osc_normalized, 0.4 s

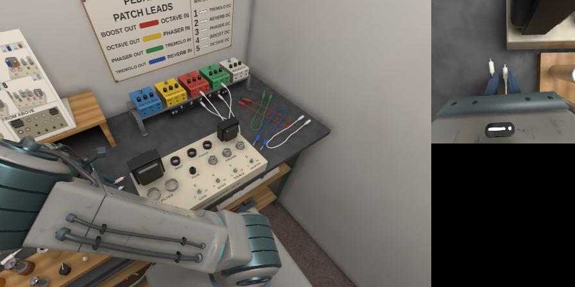R 468 237 37, 6 -35 -94, -99 -13 -1, 21. Base. Head -30 50. Camera -10 112 666, 56 -32 -76, -50 -87 0

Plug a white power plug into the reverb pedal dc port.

[-0.019, -0.009, -0.014, 0.007, 0.013, -0.042, 0.63, 0.000, 0.000, 0.000, 0.000, 0.000]
